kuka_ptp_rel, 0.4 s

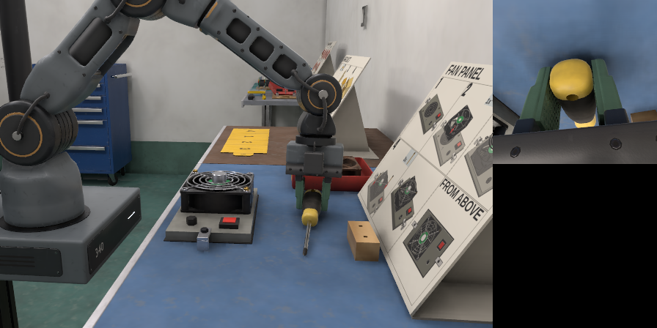R joints -2 34 92 -6 55 -78, 556 4 24, -2 -9 -100, 99 -11 -1, 32. Torso joints 398. Base. Camera 503 -768 288, -8 97 -25, 100 9 1

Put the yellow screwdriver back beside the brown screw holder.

PTP_REL {A1 0.39, A2 0.17, A3 0.17, A4 1.44, A5 -0.65, A6 -1.20}
GRIP(29.3)
